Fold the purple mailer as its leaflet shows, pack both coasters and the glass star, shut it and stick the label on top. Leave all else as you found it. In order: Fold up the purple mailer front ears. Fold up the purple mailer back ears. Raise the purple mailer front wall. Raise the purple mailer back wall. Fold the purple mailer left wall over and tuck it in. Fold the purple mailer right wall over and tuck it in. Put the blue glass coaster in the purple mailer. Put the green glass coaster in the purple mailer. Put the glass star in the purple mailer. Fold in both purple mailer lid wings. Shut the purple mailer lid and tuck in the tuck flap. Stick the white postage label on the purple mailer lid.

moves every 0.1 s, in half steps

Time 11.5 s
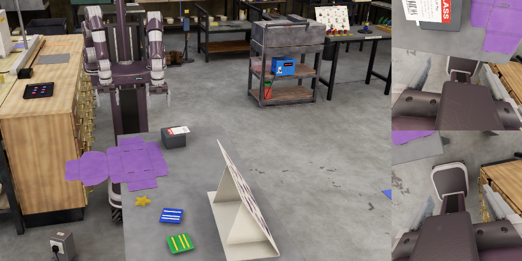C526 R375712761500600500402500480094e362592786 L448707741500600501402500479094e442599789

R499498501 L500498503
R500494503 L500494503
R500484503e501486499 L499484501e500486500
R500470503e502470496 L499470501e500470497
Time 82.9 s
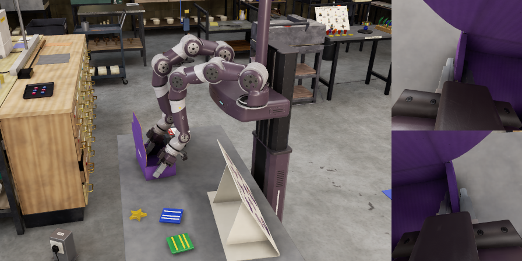C526 R431749686443580484466495594015e459634695 L450749635442579477466503594014e483635648

R499512499498502515500
R500512500498502513500
hold
hold
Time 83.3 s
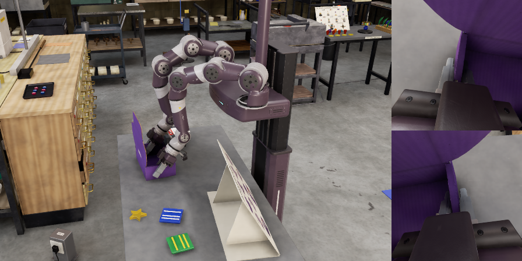C526 R430749686441579483466495594015e459635695 L450749635442579477466503594014e483635648

R501508501500502497519 L503508497503498497520
R504502502503502486500 L507502499509498489500
R501494501502502490500 L504496499506498495500
R499484499 L500486497
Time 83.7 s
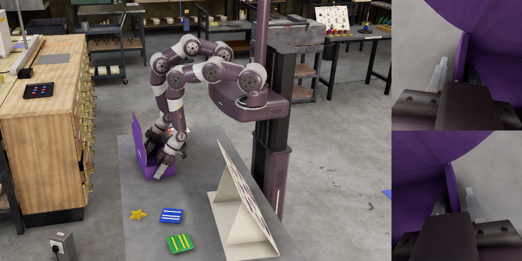C526 R430748686447584484467497594034e458632695 L450749635448583480465500594034e482632646

R503464500 L504464499500500503500
R506444500 L504442499
R503426500501502501500 L503426497
R500418500 L503422492500500500540
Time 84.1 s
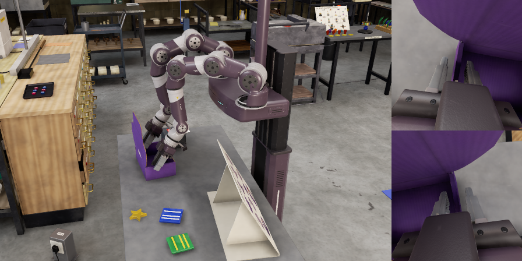C526 R431735686446583485468497595034e459621695 L451736634447583481465500594035e482621646

R499414499503500500500 L510436472500504494540
R496414498 L518456448502508490540
R489414502505500490500 L526478427502512485520
R483414505508500479466 L529494416502518479500
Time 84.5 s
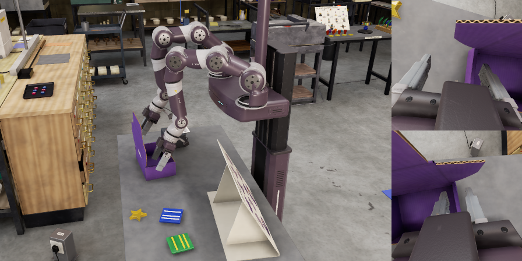C526 R429716687450586487468496594032e462601696 L455728622454588486473502596094e481609634

R476412506511500471500 L532500414507520478500
R471410507511500465500 L533498412509520478500
R470408511511500465500e518452511 L535500411504516478500e503484394
R470408514510498466500e515466511 L533500412495514477500e505486417
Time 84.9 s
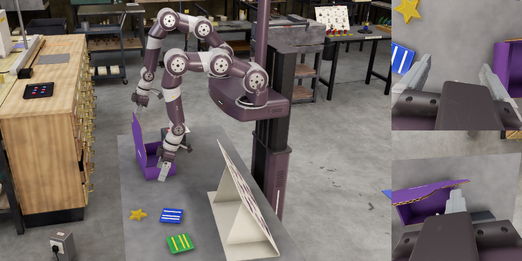C526 R423697688472596494466496594000e468582699 L461728603468595494487501599094e482604609

R470406514509498465500 L532500414492514477500
R471408513509500465500 L530500415494514476500
R474420510508500471500 L530498415497516476500
R478438509507500475500 L530500415500516476500
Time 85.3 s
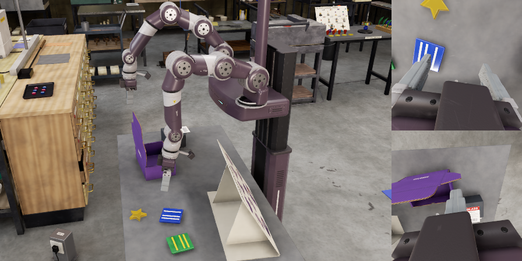C526 R417679691495600499465499594000e470575702 L468728584485599495500505600094e486602593

R488464505 L529502419504518475500
R497488503500500494500 L526502427507520475500
L522510436506514483500
L519526444505506493500
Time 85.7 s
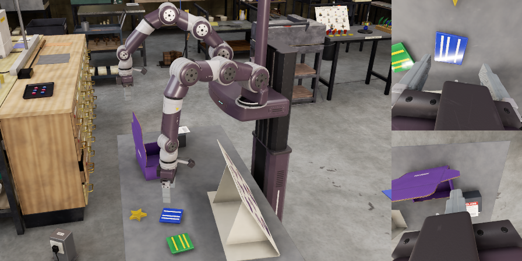C526 R416676691500600499465501594000e469576702 L473730569499600500512500599094e491605581

L514546465500502497500
R501498501 L505560487
L500548500
hold
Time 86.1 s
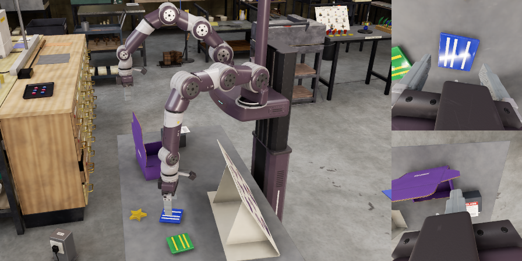C526 R416676691500600499465501594000e469576702 L474740565500600500513500599094e491616577

hold
hold
hold
hold
L501500501
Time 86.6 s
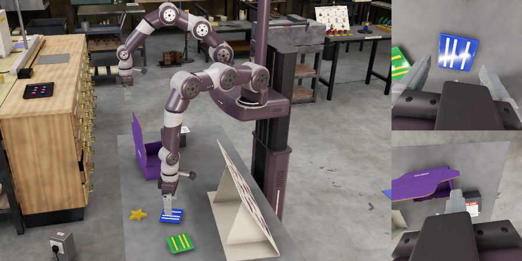C526 R416676691500600499465501594000e469576702 L474740565500600500512500599094e491616577

R503500503
R503500503
hold
R501498501
hold
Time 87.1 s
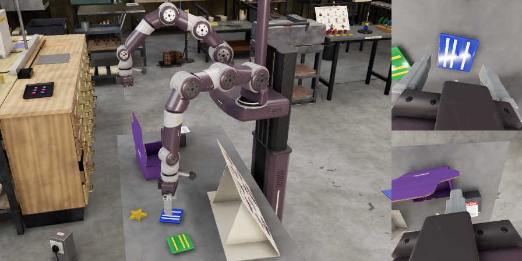C526 R416676691500600499465501594000e469576702 L474740565500600500512500599094e491616577

L501506501
L503526503
L503544503
L501548501
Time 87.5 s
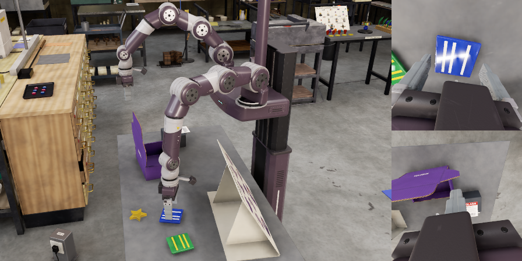C526 R416677691500600499465501594000e469576702 L474747566500600500512500599094e491622577

L503542500
L503526500
L501512501
hold
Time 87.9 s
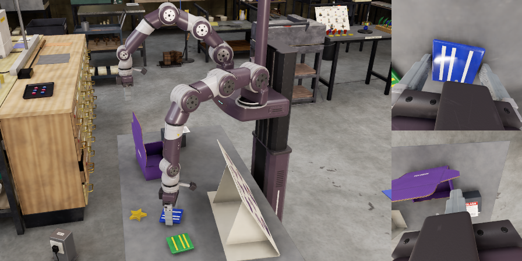C526 R416676691500600499465501594000e469576702 L474753566500600500512500599094e491629577

hold
L501498501500498500484
hold
hold
L503498500
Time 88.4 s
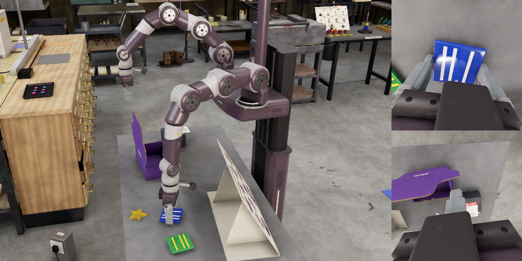C526 R416677691500600499465501594000e469576702 L474753566500600500512500599085e491629577

hold
L503498500500500500490
hold
L501498501
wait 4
L503498500
hold
hold
L501460501500496500500
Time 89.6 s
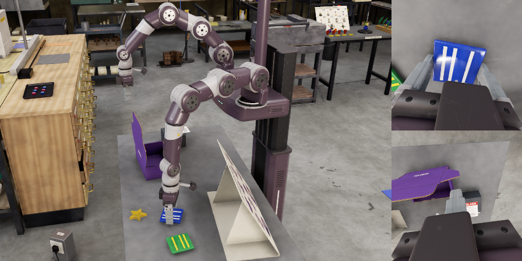C526 R416677691500600499465501594000e469576702 L474753565500600500512500599085e491629577

L501422501500492500500
L503408503500490500500
L502410509501490499500
L497422532501490499500
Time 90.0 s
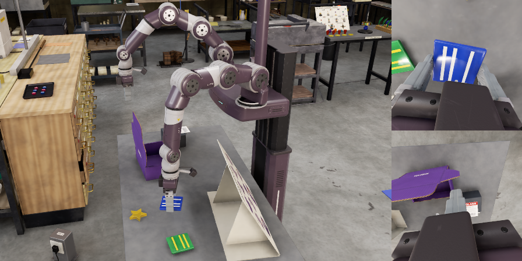C526 R416677691500600499465501594000e469576702 L474735566500600499505501600085e492611578

L493442558500488500500
L492468580500488500500
L490488596503490500500
L489498600503490500500
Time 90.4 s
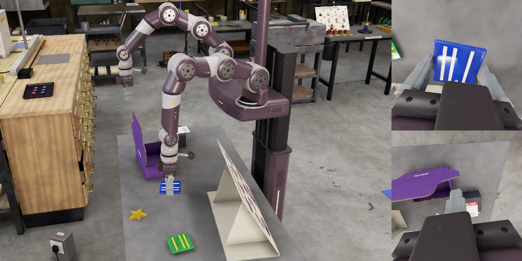C526 R416677691500600499465501594000e469576702 L473728582500600500496500600085e488603589

L490498599500490500500
L490498599500490500500
L490496599501490501500
L492498600501490501500
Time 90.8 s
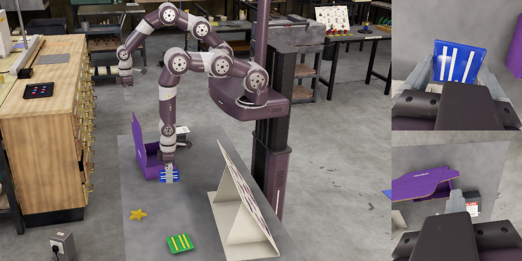C526 R416677691500600499465501594000e469576702 L470728603500600500489500599085e483602605

L489498600500488500500
L485498598500488500500
L480498597500488500500
L475498597500490500500
